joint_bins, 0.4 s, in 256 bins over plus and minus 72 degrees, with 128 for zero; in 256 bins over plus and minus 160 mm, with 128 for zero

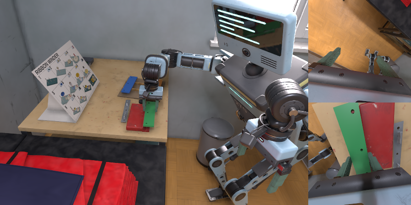R joints 124 38 -79 99 90 -100 -10, 547 -187 50, 0 0 -100, 94 -34 0, 49. L joints 20 123 38 99 125 -100 28, 443 402 255, 0 0 -100, 0 -100 0, 110. Torso joints 253. Base. Camera 819 681 698, -26 -79 -56, -96 29 4

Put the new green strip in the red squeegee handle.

127 128 128 128 127 129 128 91 128 128 128 128 128 128 128 255 128 128 128 128
